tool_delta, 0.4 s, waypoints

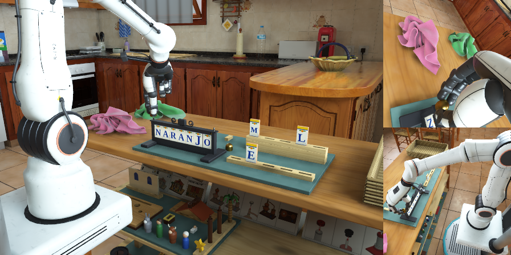R -145 281 1174, 1 100 1, -21 -1 98, 16, tips 22 45 176, 34 82 178, 9 83 177, -14 61 80, -31 60 72. Camera 425, 0 29 96, 100 1 0

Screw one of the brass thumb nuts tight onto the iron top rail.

R500501510500500500485t501511497i499494498m500495498r500499500l501500500
